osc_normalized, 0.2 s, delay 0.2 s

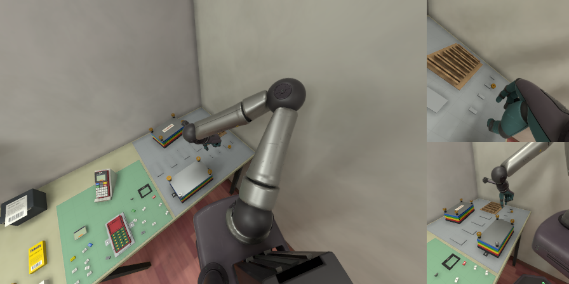R 460 14 994, -1 1 -100, 42 -91 -1, 23, tips 15 20 124, 15 74 125, 6 43 74, -10 40 66, -22 39 60. Base. Camera 14 132 1640, 58 -17 -80, -28 -96 0

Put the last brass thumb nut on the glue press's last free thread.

[0.102, -0.292, -0.112, -0.002, -0.003, 0.267, 0.51, 0.000, 0.000, 0.000, 0.000, 0.000, 0.000, 0.000, 0.000, 0.000, 0.000, 0.000, 0.000, 0.000, 0.000, 0.000, 0.000, 0.000, 0.000]
